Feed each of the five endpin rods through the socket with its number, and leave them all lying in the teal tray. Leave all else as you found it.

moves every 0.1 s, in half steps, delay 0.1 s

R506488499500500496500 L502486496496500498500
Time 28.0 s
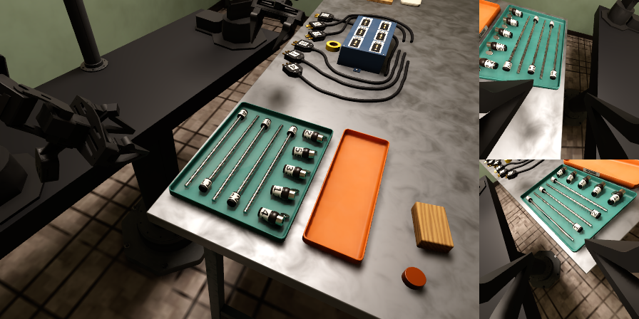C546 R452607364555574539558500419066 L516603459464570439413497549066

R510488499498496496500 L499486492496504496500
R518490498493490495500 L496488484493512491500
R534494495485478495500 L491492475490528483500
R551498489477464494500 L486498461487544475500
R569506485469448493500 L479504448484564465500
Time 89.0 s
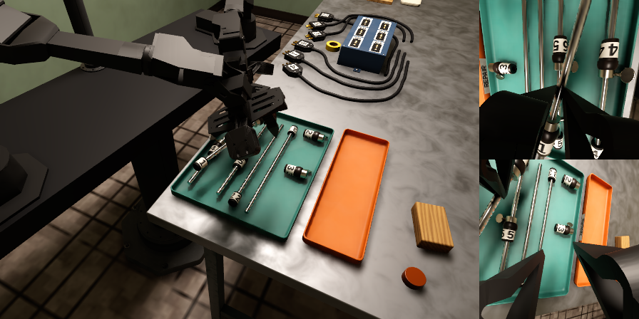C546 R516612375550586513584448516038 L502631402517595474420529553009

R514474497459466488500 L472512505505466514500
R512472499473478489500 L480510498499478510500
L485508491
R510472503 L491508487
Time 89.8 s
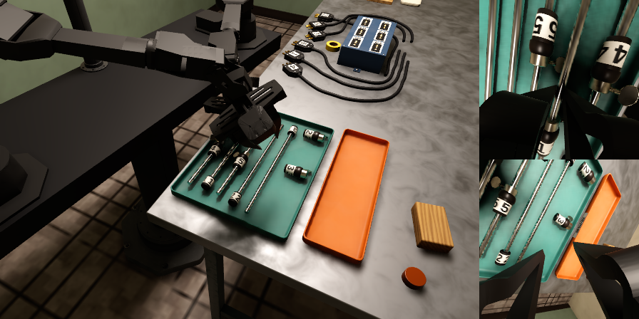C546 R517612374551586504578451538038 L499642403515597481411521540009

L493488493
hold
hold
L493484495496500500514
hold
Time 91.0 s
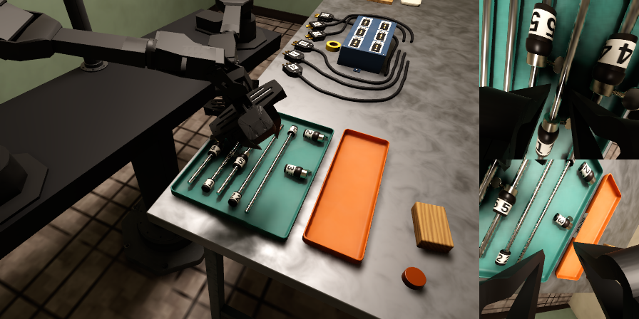C546 R517612374551586504578451538038 L499643403515597481411521540023

L489390509492518499500
L496398519496530496500
L505412528499550494500
R509474507 L514422535503568492500
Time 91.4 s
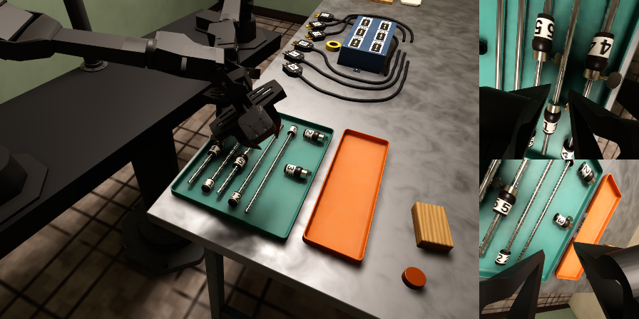C546 R517612374551586504578451538038 L499635405514597481414522547023

R511480509495494494500 L524428538505586489500
R516486514487486493500 L534430539505598487500
R525500526473474495500 L540430538503604486500
R534514537461460494500 L540432534498608484500
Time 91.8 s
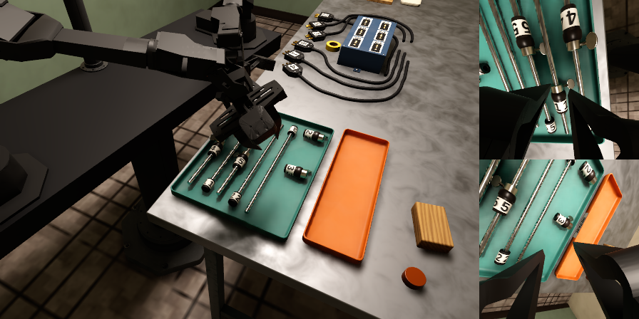C546 R517613374551586503577453542038 L501630413511598483452520585023

R543530550447446495500 L537432528496608484500
R548542555437438494500 L536434522492608483500
R550544555437438494500 L538434514490608481500
R549540549443446494500 L539434508488608479500
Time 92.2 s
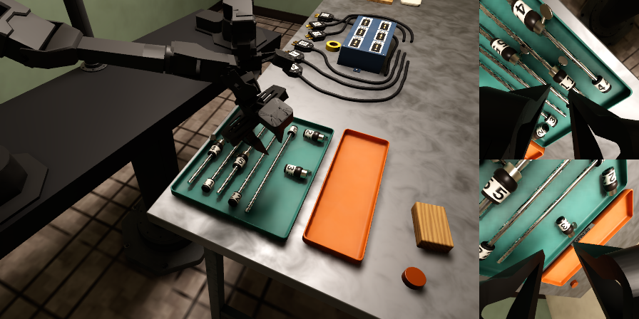C546 R521621379550586494564467569038 L505626418508598481506519598023

R546528536457458494500 L540434500486606477500
R542518520469472493500 L542432494481604476500
R536504502 L541426484477602472500
R531494491 L540420474475596470500
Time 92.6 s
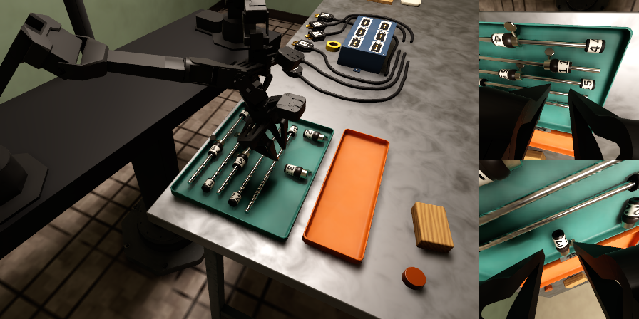C546 R527632385553584485543490590038 L511621419504596473570516569023

R525482491497498492500 L537422472475584472500
L531432473479570474500
L525448473482550482500
L520462476487534487500
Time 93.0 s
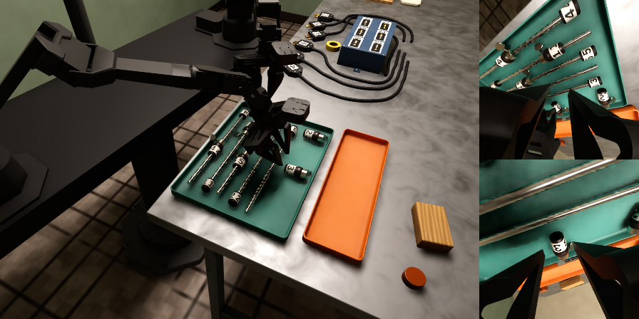C546 R529634385553583484541491591038 L516617416503594465596507528023

R511472493 L514470480489518493500
L511476485
hold
hold
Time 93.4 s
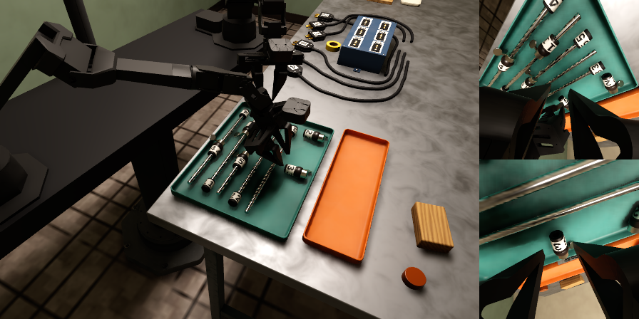C546 R529634385553583484541491591038 L517616415502593463599504517023

R509482493502502496500
R509494491
R513504489500502498500
R521510488
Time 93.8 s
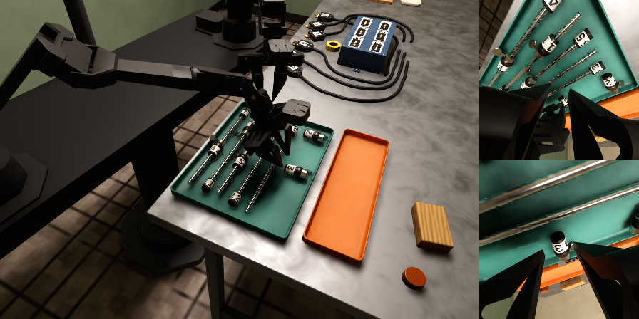C546 R529635385553583483542492591038 L517616415502593463599504517023

R527512489
R531510491
R531504491
R527498491
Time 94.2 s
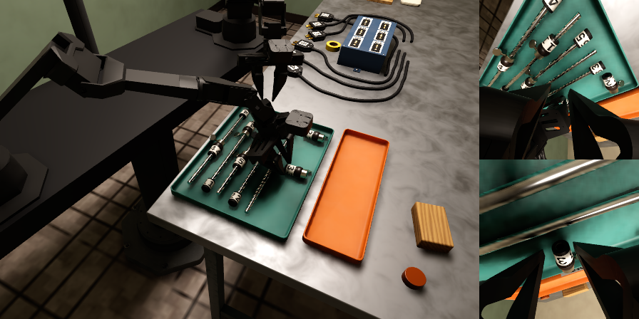C546 R532642384551584483542493590038 L517616415502593463599504517023

R521488492
R517488490501500494462
hold
hold
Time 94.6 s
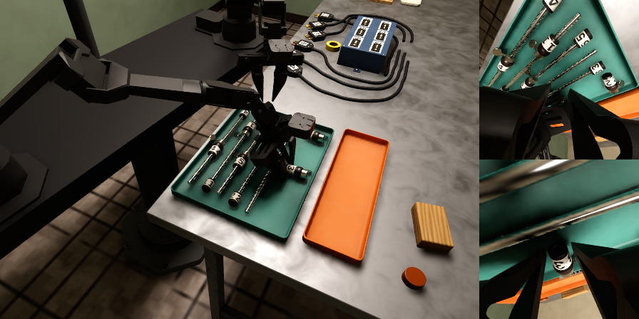C546 R533643383552583483542492590022 L517616415502593463599504517023

hold
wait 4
R511450509501498492500
R512416515503498488500
R508388517
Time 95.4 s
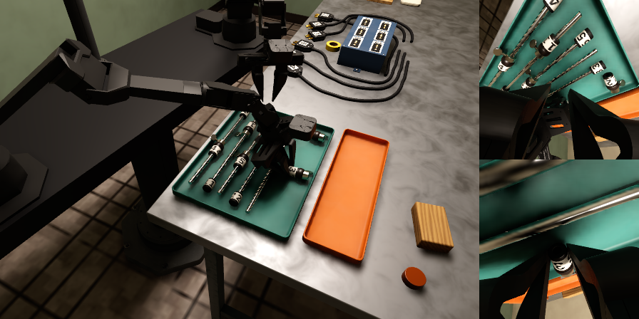C546 R533643383553583483542492590022 L517616414502593463599504517023

R501364514501494490500 L507476489
R484358502500486498500 L509480485494506497500
R462372486497476508500 L512486477493512495500
R432394469498462522500 L516498462491526489500
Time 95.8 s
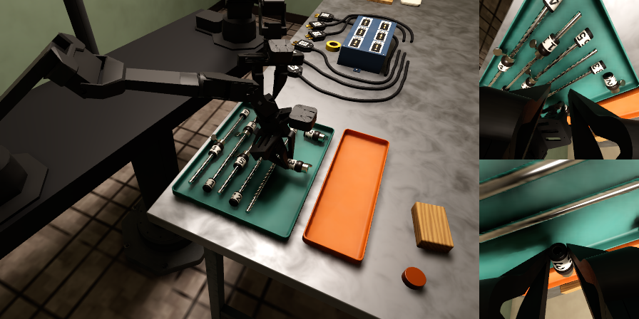C546 R531633384551585485538494592022 L517616414502593463599504515023

R405416453499450532500 L523508447488538483500
R382430446506434540500 L531520430487554475500
R364438446514424541500 L534528420485562471500
R354444451526416536500 L534528418485560471500
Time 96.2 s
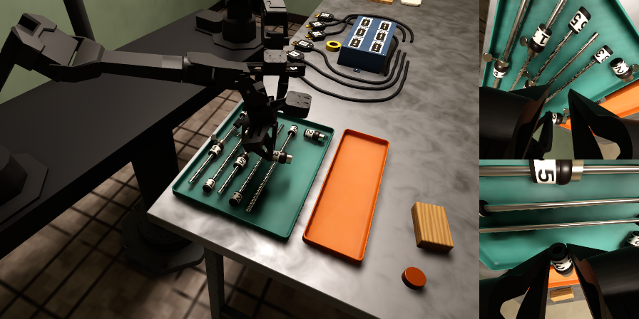C546 R516627378534594497507501600022 L519622407502592461599494491023

R348450453537414530500 L533524424485552475500
R349458455550416519500 L528516435486538481500
R351466455560422512500 L523510447487524487500
R365474459564434501500 L518500462
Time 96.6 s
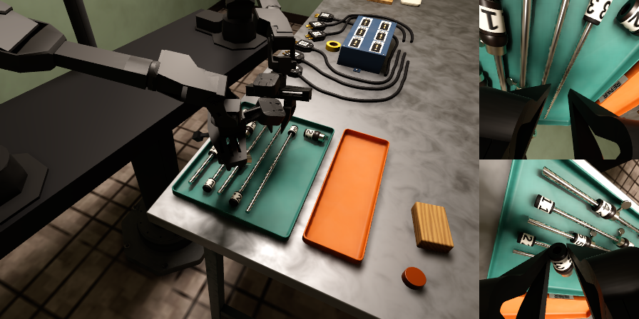C546 R491626371508596526460479589022 L523630398502590457591481463023

R384480468564448496500 L513492473
R414486485556466492500
R442492500543480492500
R478486516527490491500
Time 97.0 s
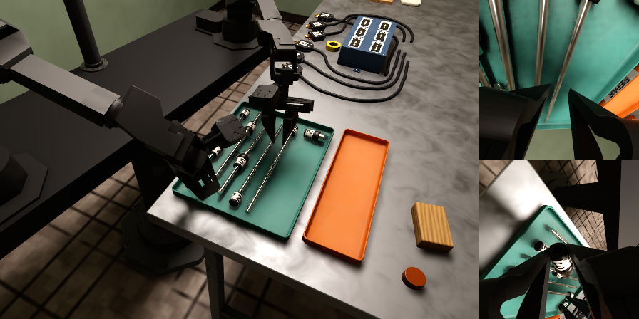C546 R473627365494583556438453563022 L524634395502590456590479461023

R505480526
R517476524 L509470487
R516480522
R516480516501498494500
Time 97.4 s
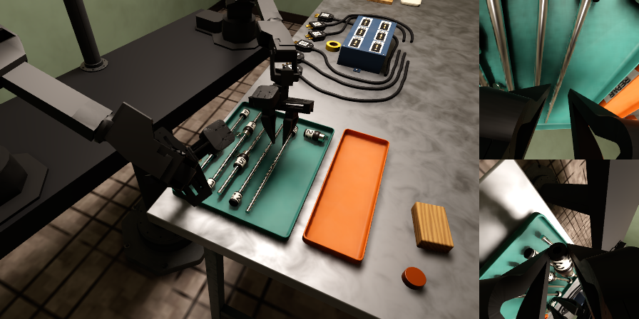C546 R471627367494578562436449557022 L524634395502590456589479461023

hold
hold
hold
L509482491496498498500
L507496493496498500500
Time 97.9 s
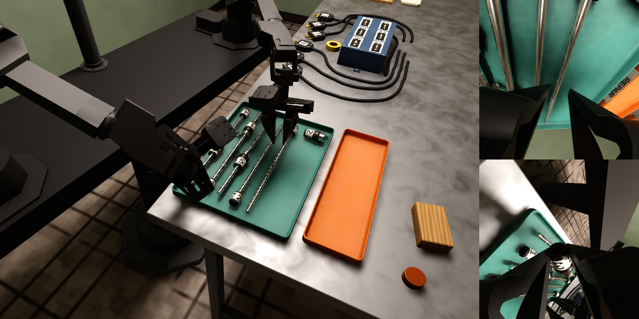C546 R472627368494578563435449557022 L524634395502590456589479461023

L503506492498498500500
L499512486
L498518480
L497514472
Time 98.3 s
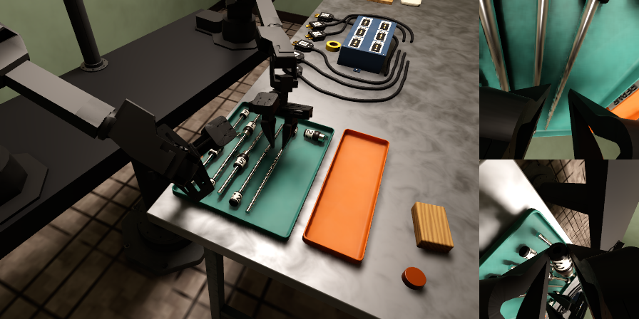C546 R472627368494578563435449557022 L524640395501591458590480461023

L495504470492500499500
L495496472
L494488477
L492490481494500499476
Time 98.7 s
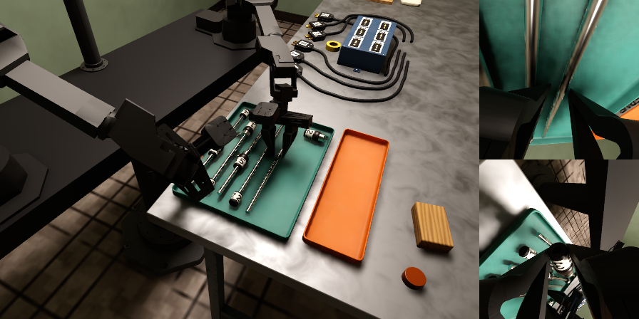C546 R472627368494578563435449557022 L525643393502590457590479461024

hold
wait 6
L496448484490502499500
L498410480484502500500
L498380482484502498500
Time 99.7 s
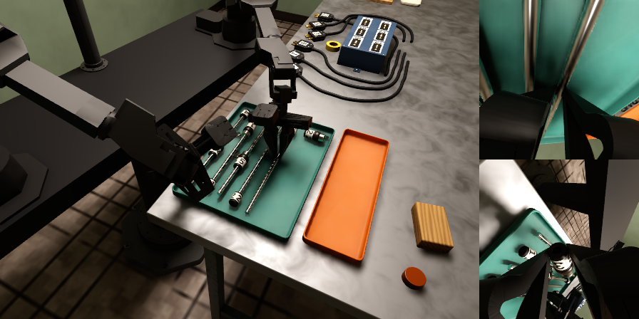C546 R472627368494578563435449557022 L524643392502590456590479461009

L499358488
L498352496481504494500
L495368509481508490500
L492394523482512486500
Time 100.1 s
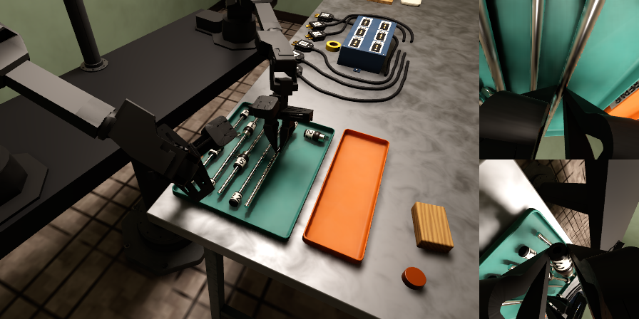C546 R472627368494578563435449557022 L524634393502589455589478461009

L488418535482514482500
L482422544478516480500
L479422548476518478500
L477422553473520477500
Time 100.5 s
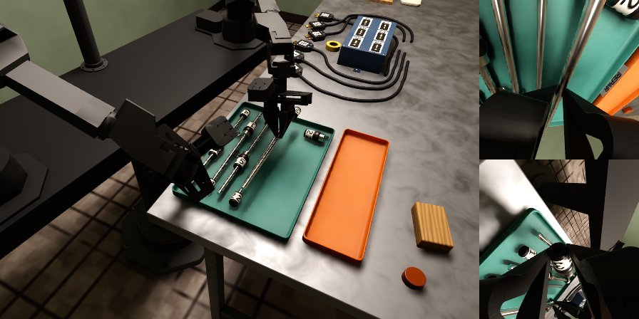C546 R472627369494578563435449557022 L523630400507588452585470456009

L478424557473522477500
L476428559473522477500
R510484503 L476428559473520477500
L477432551474518481500
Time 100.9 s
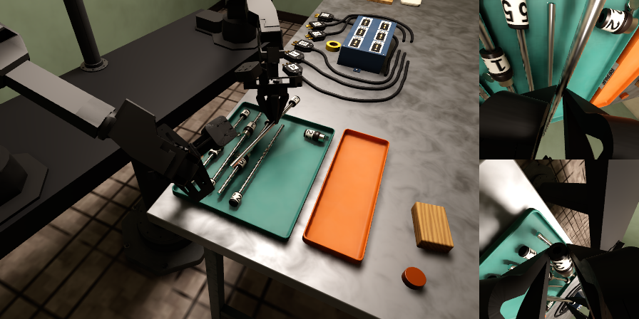C546 R472627369494578563435449557022 L521627409510583446577458451009

L476436541474516485500
L474440523477512488500
L470444505481510490500
L466452481
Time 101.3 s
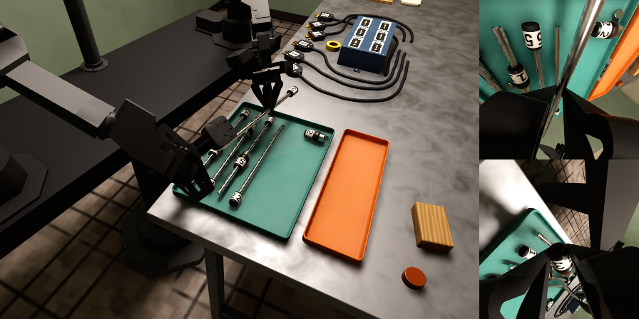C546 R472627369494578563435449557022 L518624417513577438568447449009

L462460464
L468462459
L476464460
L485468471
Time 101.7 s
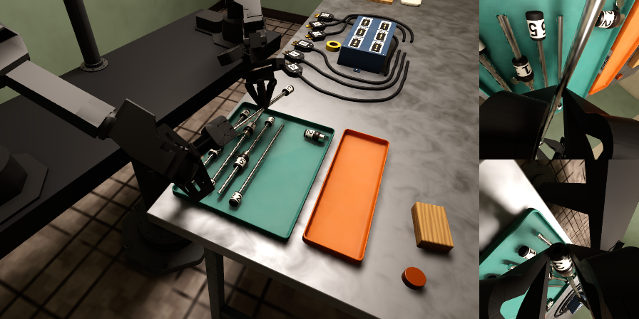C546 R472627369494578563435449557022 L514623415513576436566445449009

hold
hold
hold
L490468481
L488468479
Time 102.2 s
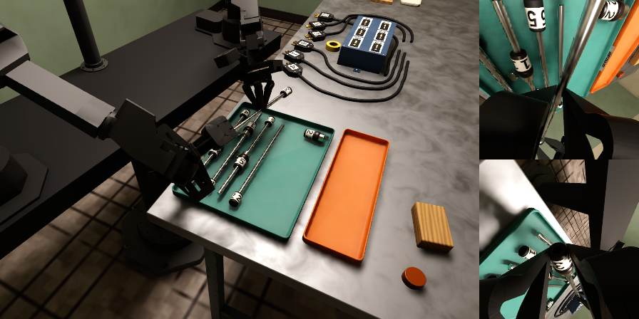C546 R472627369494578563435449557022 L513623414514576436565445449009

L484468478
L481468476492502501500
L479468476
L481466474
